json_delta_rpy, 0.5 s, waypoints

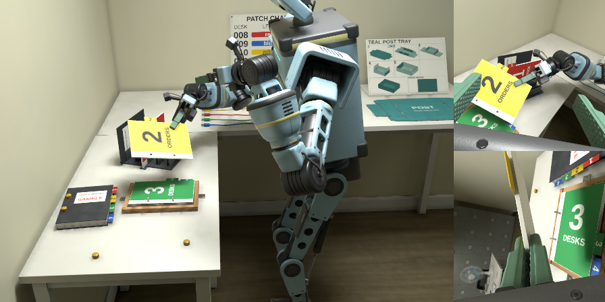R 481 93 1051, 37 87 -31, 37 -45 -82, 5. L 322 286 1284, 54 -78 -32, -83 -55 -5, 110. Base. Camera 317 1637 1692, -1 -90 -43, -100 3 -2

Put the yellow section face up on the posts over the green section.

{"right": {"position": {"x": -13.5, "y": 85.4, "z": -139.3}, "rotation": {"roll": 16.7, "pitch": 18.7, "yaw": -14.0}, "grip": 0.00}, "left": {"position": {"x": -0.2, "y": 0.1, "z": 0.1}}, "base": {"forward": 0.0, "left": 0.1, "turn_left": 0.0}}
